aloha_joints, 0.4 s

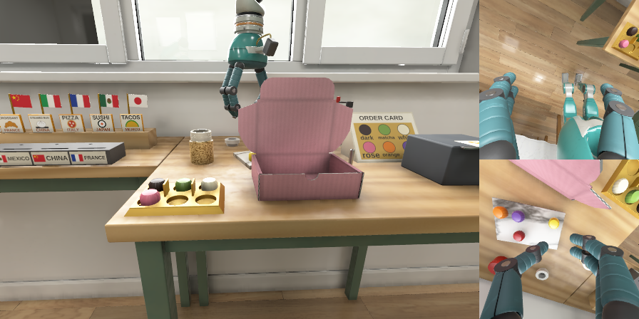R joints 116 61 -79 70 99 -91 -67, 630 -248 124, -1 1 -100, -20 98 1, 33, tips 0 -25 146, 12 24 147, -12 24 147. L joints 122 80 -63 116 -66 103 -22, 431 211 243, 0 0 -100, 0 -100 0, 126, tips 0 75 145, 12 -74 147, -12 -74 147. Torso joints 363. Base. Head -23 18. Camera 178 -37 169, 88 -37 -30, -39 -92 0
[2.130, 1.400, -1.091, 2.021, -1.160, 1.798, -0.386, 1.00, 0.000, 0.075, 0.145, 0.012, -0.074, 0.147, -0.012, -0.074, 0.147, 2.026, 1.070, -1.373, 1.214, 1.728, -1.590, -1.173, 0.26, 0.000, -0.025, 0.146, 0.012, 0.024, 0.147, -0.012, 0.024, 0.147, 0.363, 0.000, 0.000, 0.000, -0.404, 0.308]

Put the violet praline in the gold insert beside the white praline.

[2.135, 1.400, -1.089, 2.019, -1.158, 1.803, -0.385, 1.00, 0.000, 0.075, 0.145, 0.012, -0.074, 0.147, -0.012, -0.074, 0.147, 1.951, 1.205, -1.391, 1.236, 1.721, -1.533, -1.611, 0.26, 0.000, -0.026, 0.146, 0.012, 0.025, 0.147, -0.012, 0.025, 0.147, 0.362, 0.000, 0.000, 0.000, -0.404, 0.308]
